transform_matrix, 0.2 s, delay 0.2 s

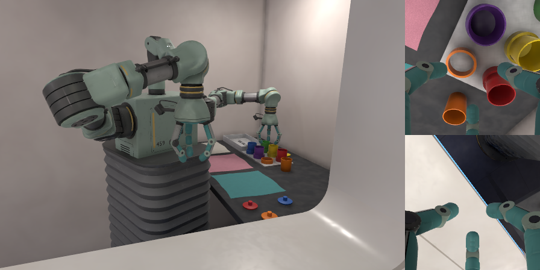R 382 -131 1169, 0 0 -100, 0 100 0, 39, tips 0 -28 146, 24 14 146, -24 14 146. L 78 665 1005, 0 -1 -100, -57 82 -1, 69, tips 0 42 147, 37 -21 146, -37 -21 146. Base. Camera 919 -583 1396, -72 65 -24, 67 74 1
right matrix: -1.000 0.002 -0.003 0.382 0.002 1.000 0.000 -0.131 0.003 0.000 -1.000 1.169; gripper: 0.039; thumb: 0.000 -0.028 0.146; index: 0.024 0.014 0.146; middle: -0.024 0.014 0.146
left matrix: -0.819 -0.574 0.001 0.078 -0.574 0.819 -0.006 0.665 0.003 -0.006 -1.000 1.005; gripper: 0.069; thumb: 0.000 0.042 0.147; index: 0.037 -0.021 0.146; middle: -0.037 -0.021 0.146
base: 0.000 0.000 0.000

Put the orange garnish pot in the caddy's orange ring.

right matrix: -1.000 0.002 -0.003 0.382 0.002 1.000 -0.001 -0.131 0.003 -0.001 -1.000 1.169
left matrix: -0.814 -0.581 0.001 0.174 -0.581 0.814 -0.007 0.645 0.003 -0.007 -1.000 1.003; thumb: 0.000 0.043 0.147; index: 0.037 -0.022 0.146; middle: -0.037 -0.021 0.147
